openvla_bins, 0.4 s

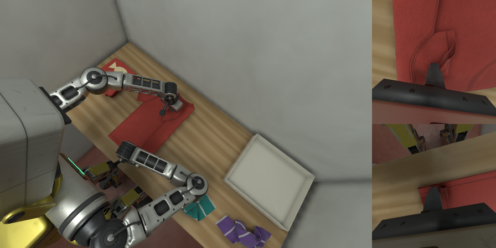R -242 174 827, -8 35 93, -77 -62 17, 0. L -77 -83 932, -3 31 95, -77 -61 17, 0. Base. Camera 1653, 8 -34 -94

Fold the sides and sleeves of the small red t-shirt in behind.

119 121 131 128 128 128 0 116 119 131 123 123 130 0 128 128 128
